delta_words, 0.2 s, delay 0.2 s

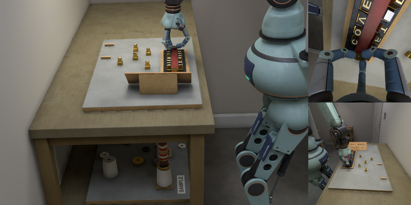R 48 673 1649, -1 100 1, -98 -1 20, 18, tips 0 -18 133, 15 4 132, -10 15 132. Base. Camera 722, -2 49 87, 100 4 0

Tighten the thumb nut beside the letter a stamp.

R right 1 up 1 away 1 ccw 16 open 4t500496500i503502500m497501500 B500500500
